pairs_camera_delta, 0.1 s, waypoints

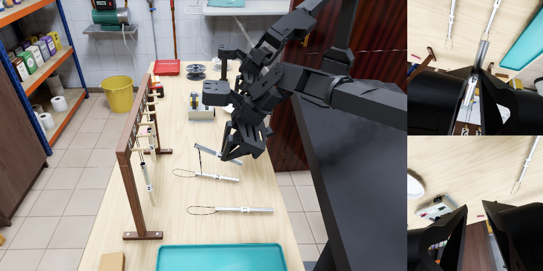R 89 -97 772, -42 69 59, -12 60 -79, 24. L 42 40 559, -47 67 57, -3 63 -77, 11. Camera 545, -1 -79 -61

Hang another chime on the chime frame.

R: position x=-1 y=+0 z=-1 rotation rx=+0.0 ry=-0.2 rz=+0.1 grip=-1 | L: position x=-48 y=-76 z=-11 rotation rx=+0.2 ry=-4.0 rz=+13.9 grip=-10
